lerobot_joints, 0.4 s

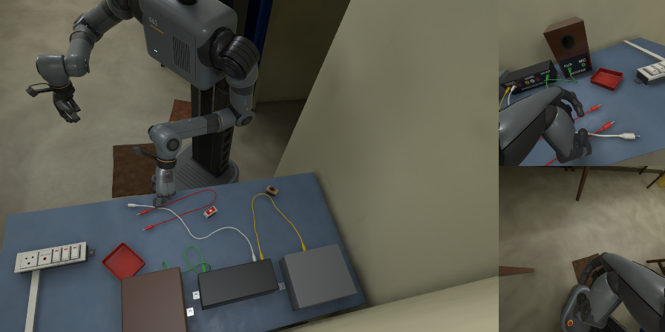R joints 12 49 -27 133 50 -110 148, 439 -194 168, 7 56 -83, -6 -82 -56, 6, tips 17 30 108, 25 62 109, 6 44 75, -13 40 67. L joints -18 3 -25 122 -29 -82 83, 443 200 96, 21 -28 -94, -51 -85 14, 11, tips 17 -27 108, 26 -66 109, 6 -44 75, -13 -40 67. Torso joints 723. Base. Camera 697 626 1049, -51 -22 -83, -59 79 15
{"right_j1.pos": 11.8, "right_j2.pos": 49.2, "right_j3.pos": -27.2, "right_j4.pos": 132.6, "right_j5.pos": 49.7, "right_j6.pos": -109.6, "right_j7.pos": 148.4, "right_grip.pos": 6, "right_thumb_x.pos": 17.3, "right_thumb_y.pos": 30.4, "right_thumb_z.pos": 107.5, "right_index_x.pos": 25.3, "right_index_y.pos": 62.3, "right_index_z.pos": 109.0, "right_middle_x.pos": 5.6, "right_middle_y.pos": 43.8, "right_middle_z.pos": 74.9, "right_ring_x.pos": -13.1, "right_ring_y.pos": 40.3, "right_ring_z.pos": 66.6, "left_j1.pos": -18.2, "left_j2.pos": 3.5, "left_j3.pos": -24.8, "left_j4.pos": 122.4, "left_j5.pos": -29.1, "left_j6.pos": -82.1, "left_j7.pos": 83.5, "left_grip.pos": 11, "left_thumb_x.pos": 17.4, "left_thumb_y.pos": -27.4, "left_thumb_z.pos": 107.9, "left_index_x.pos": 25.7, "left_index_y.pos": -65.7, "left_index_z.pos": 108.7, "left_middle_x.pos": 5.6, "left_middle_y.pos": -43.6, "left_middle_z.pos": 75.2, "left_ring_x.pos": -13.1, "left_ring_y.pos": -40.5, "left_ring_z.pos": 66.9, "t1.pos": 723.0, "forward.pos": 0.0, "left.pos": 0.0, "turn_left.pos": 0.0}

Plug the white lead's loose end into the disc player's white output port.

{"right_j1.pos": 12.0, "right_j2.pos": 49.1, "right_j3.pos": -27.4, "right_j4.pos": 132.6, "right_j5.pos": 49.7, "right_j6.pos": -109.8, "right_j7.pos": 148.6, "right_grip.pos": 6, "right_thumb_x.pos": 17.5, "right_thumb_y.pos": 30.2, "right_thumb_z.pos": 107.5, "right_index_x.pos": 25.3, "right_index_y.pos": 62.5, "right_index_z.pos": 109.1, "right_middle_x.pos": 5.6, "right_middle_y.pos": 43.3, "right_middle_z.pos": 75.1, "right_ring_x.pos": -13.3, "right_ring_y.pos": 40.4, "right_ring_z.pos": 66.2, "left_j1.pos": -18.6, "left_j2.pos": 3.6, "left_j3.pos": -24.7, "left_j4.pos": 122.6, "left_j5.pos": -29.0, "left_j6.pos": -81.8, "left_j7.pos": 83.5, "left_grip.pos": 11, "left_thumb_x.pos": 17.4, "left_thumb_y.pos": -26.4, "left_thumb_z.pos": 107.7, "left_index_x.pos": 25.4, "left_index_y.pos": -65.9, "left_index_z.pos": 108.7, "left_middle_x.pos": 5.6, "left_middle_y.pos": -43.7, "left_middle_z.pos": 75.3, "left_ring_x.pos": -13.1, "left_ring_y.pos": -40.5, "left_ring_z.pos": 67.1, "t1.pos": 723.1, "forward.pos": 13.4, "left.pos": -0.3, "turn_left.pos": -2.4}
